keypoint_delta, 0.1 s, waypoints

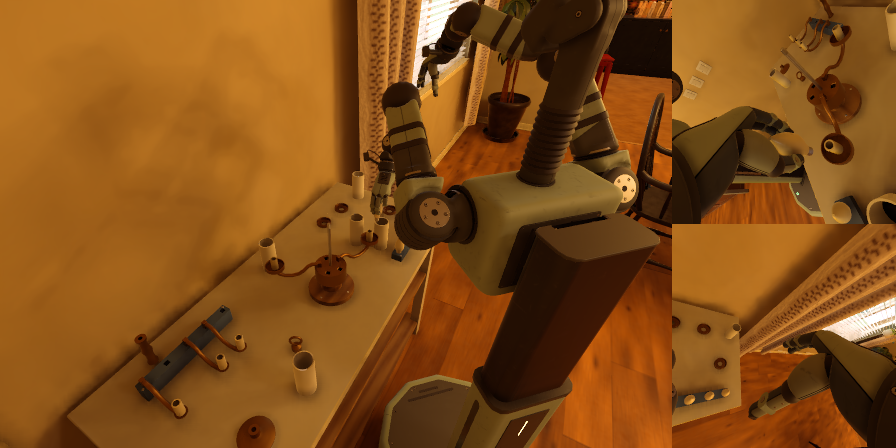R 269 311 1087, 0 100 0, -25 0 97, 81, tips 13 -11 103, 20 89 104, 5 90 105, -9 34 55. L 118 622 911, 0 100 -1, 35 1 94, 24, tips 13 -20 104, 20 -58 105, 5 -57 105, -9 -36 47. Base. Camera 1642, -1 60 80, 100 2 0

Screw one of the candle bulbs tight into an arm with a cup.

R501500499499499501499499501t500500500i500500500m500500500r500500501 L479516502488500488512501512t501485496i499509498m500505498r500500500 B500500500
